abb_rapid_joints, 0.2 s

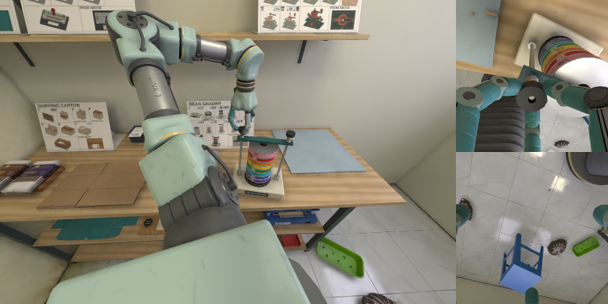R joints -46 85 77 115 -155 165 62, 281 -517 321, 1 0 -100, 42 91 0, 140, tips 0 -79 146, 67 39 146, -68 39 147. L joints 29 125 -36 112 -90 93 0, 244 556 324, 0 0 -100, 88 47 0, 27, tips 0 21 146, 19 -10 146, -19 -10 146. Torso joints 402. Base. Head 74 41. Camera 46 82 645, 21 72 -66, 96 -28 0
T_ROB_R: MoveAbsJ [-46.5,85.1,76.6,114.6,-155.4,165.0,62.1], vmax, fine, tool0;
T_ROB_R: g_MoveTo 139.8;
T_ROB_R: Set_thumb [0.0,-78.5,146.3];
T_ROB_R: Set_index [67.0,38.6,146.3];
T_ROB_R: Set_middle [-67.5,38.7,146.5];
T_ROB_L: MoveAbsJ [28.9,124.7,-36.2,111.5,-89.9,92.5,-0.3], vmax, fine, tool0;
T_ROB_L: g_MoveTo 26.7;
T_ROB_L: Set_thumb [0.0,21.5,146.3];
T_ROB_L: Set_index [18.8,-10.2,146.0];
T_ROB_L: Set_middle [-18.7,-10.2,146.4];
Set_torso [402.0];
Set_base [0.0,0.0,0.0];
Set_head [73.6,40.9];

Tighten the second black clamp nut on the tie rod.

T_ROB_R: MoveAbsJ [-46.5,85.1,76.6,114.6,-155.4,164.9,62.2], vmax, fine, tool0;
T_ROB_R: g_MoveTo 139.6;
T_ROB_R: Set_thumb [0.0,-78.6,146.9];
T_ROB_R: Set_index [67.1,38.7,146.2];
T_ROB_R: Set_middle [-67.6,38.7,146.9];
T_ROB_L: MoveAbsJ [28.4,124.9,-36.1,111.5,-89.6,92.3,-35.0], vmax, fine, tool0;
T_ROB_L: g_MoveTo 11.8;
T_ROB_L: Set_thumb [0.0,9.0,141.0];
T_ROB_L: Set_index [2.2,-0.9,137.6];
T_ROB_L: Set_middle [-2.4,-2.2,138.4];
Set_base [-0.1,0.0,0.0];
Set_head [73.5,40.9];
